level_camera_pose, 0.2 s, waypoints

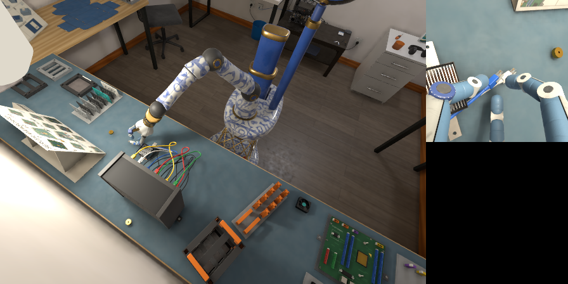R -343 897 551, -56 81 -15, -28 -2 96, 26, tips 0 -21 147, 18 11 146, -18 10 147. Base. Camera 953, 6 85 52, 100 -7 0
R414724388444581485472498596026t500500500i500500500m500500500 B500500500

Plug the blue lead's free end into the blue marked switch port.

R413726389441577475474512596026i500499500
